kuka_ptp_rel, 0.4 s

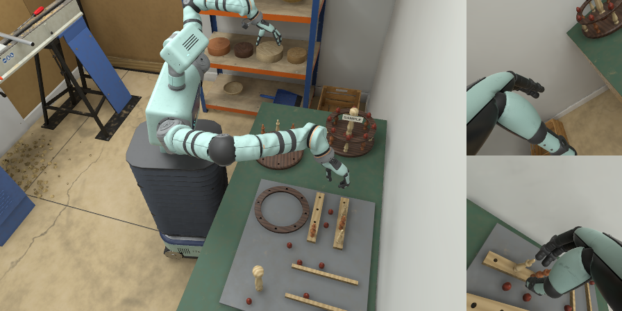R joints 122 67 -115 79 106 -72 89, 652 -338 1050, -1 0 -100, 86 -50 -1, 26, tips 13 20 104, 20 58 105, 6 59 105. L joints 62 127 -30 123 131 -74 52, 401 370 1147, 0 0 -100, -100 0 0, 81, tips 13 10 103, 18 -89 104, 3 -90 105. Torso joints 206. Base. Camera 452 -1070 2014, -12 65 -75, 99 10 -8

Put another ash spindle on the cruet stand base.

R: PTP_REL {A1 -8.93, A2 -4.03, A3 2.52, A4 -13.05, A5 -0.41, A6 6.76, A7 -10.03}
R: GRIP(26.1)
L: PTP_REL {A1 0.17, A2 0.23, A3 -0.20, A4 0.10, A5 0.10, A6 0.16, A7 -0.16}
